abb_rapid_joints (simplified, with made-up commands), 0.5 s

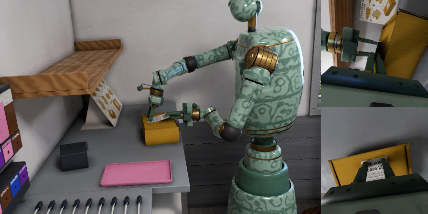R joints 81 8 -85 75 87 -93 84, 567 12 95, 30 6 -95, 21 -98 0, 40. L joints 30 11 -78 98 -36 -95 26, 473 -3 98, 100 3 1, 1 0 -100, 6. Torso joints 334. Base. Camera 330 1628 648, 11 -95 -29, -99 -9 -6
T_ROB_R: MoveAbsJ [80.9,7.6,-85.1,74.7,87.0,-93.4,84.4], v10, fine, tool0;
T_ROB_R: g_MoveTo 39.8;
T_ROB_L: MoveAbsJ [30.3,10.7,-77.7,98.0,-36.3,-95.0,26.1], v10, fine, tool0;
T_ROB_L: g_MoveTo 6.0;
Set_torso [334.2];
Set_base [0.0,0.0,0.0];

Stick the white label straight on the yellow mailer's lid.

T_ROB_R: MoveAbsJ [81.4,7.9,-85.1,75.6,87.8,-94.1,85.1], v10, fine, tool0;
T_ROB_L: MoveAbsJ [26.3,15.8,-80.0,109.7,-36.5,-100.9,24.3], v150, fine, tool0;
T_ROB_L: g_MoveTo 9.3;
Set_base [0.1,0.0,0.0];
